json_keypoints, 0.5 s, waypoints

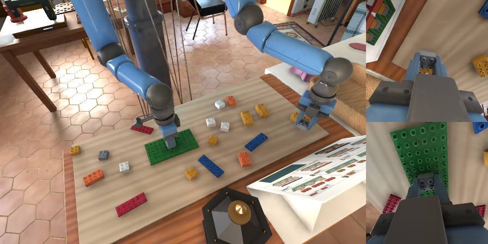R 436 -121 845, 0 0 -100, 100 -5 0, 30. L 601 350 858, 0 0 -100, -90 -44 0, 30. Base. Camera 857 -210 1432, -62 22 -75, 41 91 -7
{"right": {"points": [435.9, -121.1, 964.6, 410.7, -119.5, 844.6, 461.0, -121.8, 844.6]}, "left": {"points": [601.3, 350.5, 978.1, 578.6, 339.2, 858.1, 623.7, 361.6, 858.0]}, "base": [0.0, 0.0, 0.000]}

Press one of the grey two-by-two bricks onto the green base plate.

{"right": {"points": [437.4, -120.3, 957.3, 427.3, -119.4, 837.3, 447.4, -120.4, 837.3]}, "left": {"points": [601.4, 350.6, 978.0, 592.3, 346.0, 858.0, 610.3, 355.0, 858.0]}, "base": [-0.1, 0.0, 0.000]}
